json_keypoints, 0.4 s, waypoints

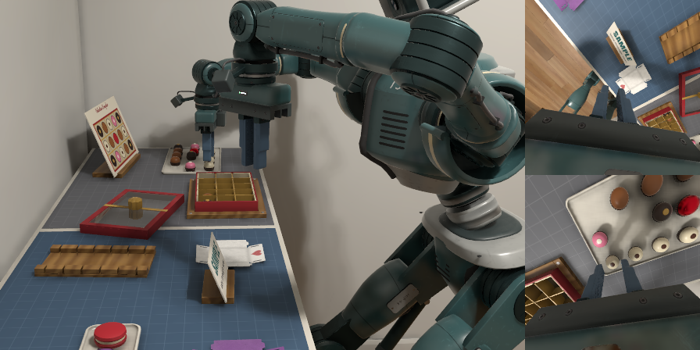R 393 -450 47, -1 -1 -100, -31 -95 2, 32. L 410 163 205, -1 1 -100, 54 -84 -1, 16. Base. Camera 612 1070 467, -22 -93 -30, -97 23 2
{"right": {"points": [394.3, -448.8, 166.6, 401.4, -425.9, 46.3, 385.4, -475.0, 47.1]}, "left": {"points": [411.1, 162.4, 325.2, 420.0, 148.2, 205.0, 400.6, 178.3, 205.4]}, "base": [0.0, 0.0, 0.000]}

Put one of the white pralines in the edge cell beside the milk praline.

{"right": {"points": [394.3, -448.8, 148.6, 401.4, -425.9, 28.2, 385.3, -475.1, 29.0]}, "left": {"points": [409.1, 162.1, 325.7, 419.1, 148.0, 205.6, 399.7, 178.0, 205.7]}, "base": [0.0, -0.1, 0.000]}
